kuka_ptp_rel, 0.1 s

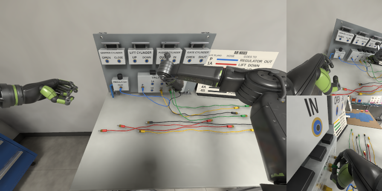R joints 101 25 -103 83 -118 95 -20, 627 -186 972, 53 12 -84, 0 -99 -14, 0, tips 17 38 105, 18 58 108, 6 45 63, -10 43 55, -22 42 51. L joints 85 95 -69 128 -76 41 -119, 410 251 1087, 14 -78 -61, -99 -17 -1, 15, tips 17 -25 106, 17 -68 108, 7 -43 74, -10 -40 66, -21 -39 60. Torso joints 363. Base. Camera 108 0 1341, 76 -1 -65, -2 -100 0

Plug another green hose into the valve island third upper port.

; hold
